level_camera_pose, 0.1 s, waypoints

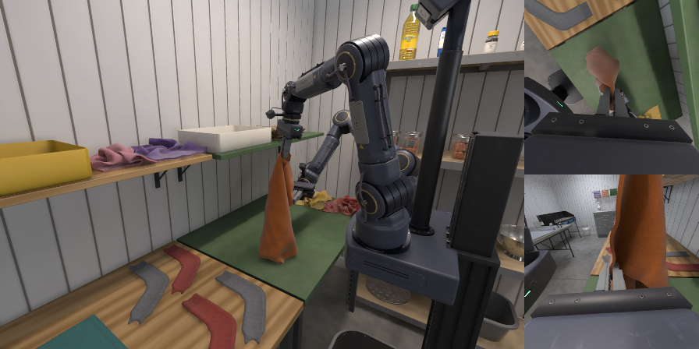R 124 359 924, -45 17 -88, -89 0 46, 4. L 84 176 925, -14 98 11, -38 -15 91, 6. Base. Camera 585, 0 27 96, 100 -1 0
R531590481455517412411500546004 L521544481486598511462485591006 B500500500

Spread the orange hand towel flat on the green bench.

R535582485451533419414498551006 L519541477485598511475486596006 B500501500
